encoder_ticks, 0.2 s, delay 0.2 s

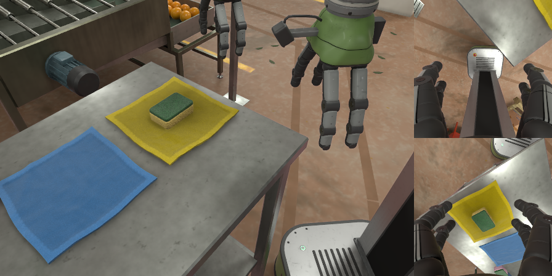R joints 8 -29 75 68 121 148 6, 443 -245 1036, 3 2 -100, -27 96 1, 101, tips 18 -58 147, 18 59 147, -18 59 147, -18 -59 147. L joints -35 -54 90 78 118 150 -117, 316 34 1055, 0 0 -100, 0 -100 0, 126, tips 18 74 147, 18 -74 147, -18 -74 147, -18 74 147. Torso joints 847. Camera 511 403 1358, -3 -72 -69, -100 7 -2
2144,1721,2901,2820,3429,3730,2122,101,18,-58,147,18,59,147,-18,59,147,-18,-59,147,1653,1437,3067,2931,3394,3753,717,126,18,74,147,18,-74,147,-18,-74,147,-18,74,147,847

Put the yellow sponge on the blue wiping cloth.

2113,1902,2847,2677,3519,3646,2027,96,18,-56,147,18,54,147,-18,54,147,-18,-54,147,1654,1430,3075,2932,3391,3758,712,126,18,74,147,18,-74,147,-18,-74,147,-18,74,147,844
